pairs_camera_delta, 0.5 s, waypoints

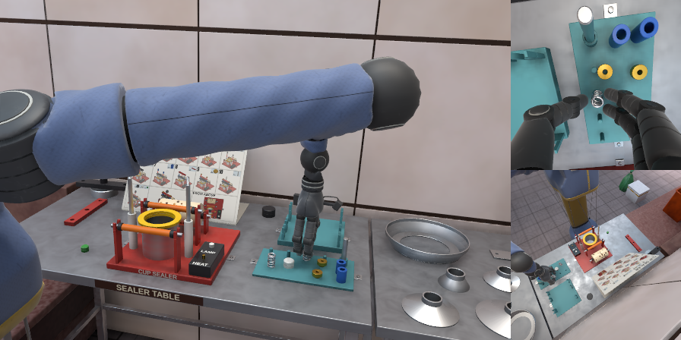R 148 219 1271, -4 95 32, -39 28 -88, 25, tips 0 -25 176, 15 23 178, -15 23 178. Base. Camera 659, 4 -95 -32

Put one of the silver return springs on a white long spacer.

position x=+0 y=-1 z=+0 rotation rx=+0.2 ry=+0.0 rz=+0.0 grip=-9 thumb thumb_x=+0 thumb_y=+4 thumb_z=+0 index index_x=+0 index_y=-4 index_z=+0 middle middle_x=+0 middle_y=-5 middle_z=+0 | base forward=+0 left=+0 turn_left=+0.0
